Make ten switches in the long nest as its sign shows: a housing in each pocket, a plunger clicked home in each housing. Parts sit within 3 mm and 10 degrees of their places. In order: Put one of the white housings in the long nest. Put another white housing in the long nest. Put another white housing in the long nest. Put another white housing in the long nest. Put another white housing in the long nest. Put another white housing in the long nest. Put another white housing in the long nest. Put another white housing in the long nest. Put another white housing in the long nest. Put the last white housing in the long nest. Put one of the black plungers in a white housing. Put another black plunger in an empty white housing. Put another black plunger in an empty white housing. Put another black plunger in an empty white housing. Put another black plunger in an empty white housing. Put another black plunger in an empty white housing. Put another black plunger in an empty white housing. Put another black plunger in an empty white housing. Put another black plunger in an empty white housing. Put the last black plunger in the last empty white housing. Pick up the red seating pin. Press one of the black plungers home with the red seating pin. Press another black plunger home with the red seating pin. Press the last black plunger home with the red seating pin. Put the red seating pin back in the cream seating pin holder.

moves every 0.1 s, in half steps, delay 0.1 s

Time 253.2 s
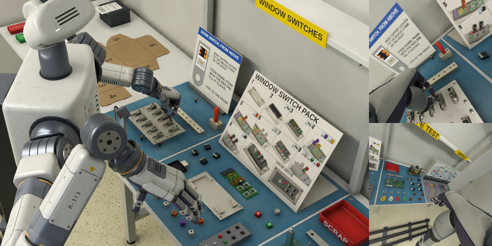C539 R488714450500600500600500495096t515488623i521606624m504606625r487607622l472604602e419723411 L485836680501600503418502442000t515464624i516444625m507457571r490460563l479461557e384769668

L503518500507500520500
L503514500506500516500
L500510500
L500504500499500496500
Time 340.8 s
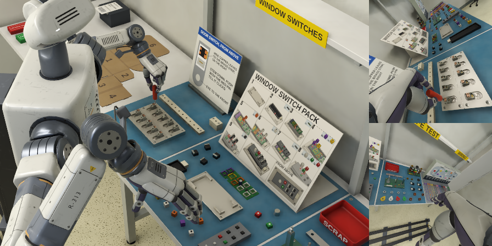C539 R488714450500600500600500495096t515488623i521606624m504606625r487607622l472604602e419723411 L470825706504600497422505562005t515468624i516441625m507455563r489457556l478458551e391766674

hold
L500494500e498492504
L500490500
L497486500
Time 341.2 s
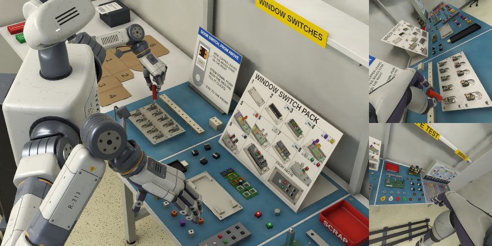C539 R488714450500600500600500495096t515488623i521606624m504606625r487607622l472604602e419723411 L470825706504600496422505562005t515468624i516441625m507455563r489457556l478458551e391766674

L495486497
hold
hold
hold
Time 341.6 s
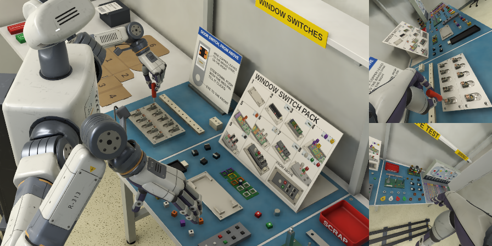C539 R487714450500600500600500495096t515488623i521606624m504606625r487607622l472604602e419724411 L469823705504600497422505562005t515468624i516441625m507455563r489457556l478458551e390765674

hold
L497510500
L496518498
L496522498
L497518500
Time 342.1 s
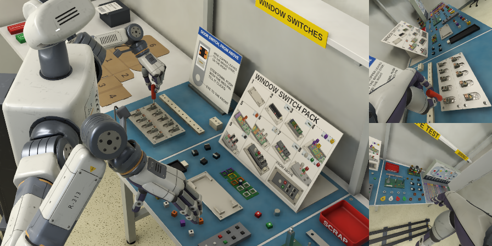C539 R488714450500600500600500495096t515488623i521606624m504606625r487607622l472604602e419724411 L469824705504600496422505562005t515468624i516441625m507455563r489457556l478458551e390765673

L497518500
L499520498
L500524500
L501518502
